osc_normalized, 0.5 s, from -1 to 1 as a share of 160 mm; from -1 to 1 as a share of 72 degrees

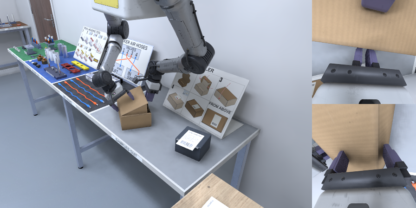R -28 -158 94, -53 20 -83, 77 -29 -56, 92. L -152 -111 105, 24 -9 -97, -35 -94 0, 12. Base. Camera 428 813 688, -49 -72 -49, -83 56 0

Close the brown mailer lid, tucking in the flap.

[-0.042, 0.022, -0.057, -0.067, -0.185, -0.001, -0.96, -0.150, 0.053, 0.179, 0.000, 0.000, 0.000, 0.74, 0.000, 0.000, 0.000]
